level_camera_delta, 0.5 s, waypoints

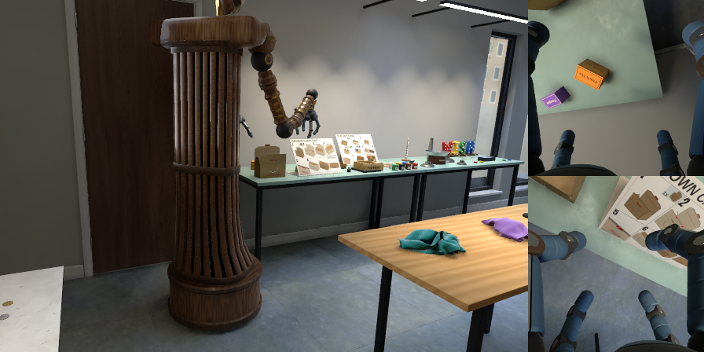R 313 221 2679, -6 95 30, 98 -1 22, 104, tips 0 -62 179, 62 0 179, 0 61 179, -62 0 179. L -172 287 2851, 25 97 0, -60 15 -79, 195, tips 0 110 179, 110 0 179, 0 -110 179, -110 0 179. Base. Camera 557, 1 20 98, 100 -3 0

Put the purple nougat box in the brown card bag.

R500500500500500500501t500500500i500500500m500500500r500500500 L500500500 B488371619
